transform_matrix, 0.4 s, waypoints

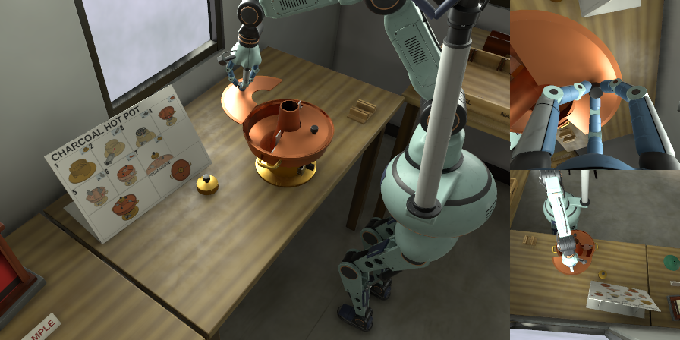R 534 187 1088, 14 5 -99, 70 -71 6, 15, tips 0 -15 145, 14 9 145, -13 8 146. Base. Camera -180 1103 1888, 41 -57 -71, -81 -59 0
matrix: 0.702 0.698 0.140 0.534 0.700 -0.713 0.048 0.187 0.133 0.065 -0.989 1.088; gripper: 0.015; thumb: 0.000 -0.015 0.145; index: 0.014 0.009 0.145; middle: -0.013 0.008 0.146
base: 0.000 0.000 0.000

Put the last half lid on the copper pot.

matrix: 0.664 0.737 0.125 0.458 0.737 -0.673 0.056 0.201 0.125 0.055 -0.991 1.076; gripper: 0.028; thumb: 0.000 0.015 0.125; index: -0.022 -0.013 0.113; middle: 0.022 -0.012 0.112
